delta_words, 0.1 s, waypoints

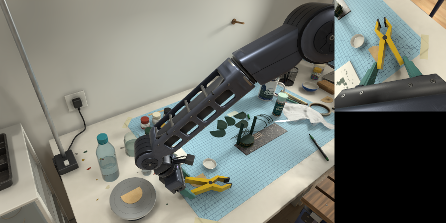R 71 684 481, 56 82 8, 14 0 -99, 67. Camera 725, 0 61 80, 100 0 0

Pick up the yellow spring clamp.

R left 9 up 77 away 61 tipnear 1 ccw 2 tipleft 9 close 5
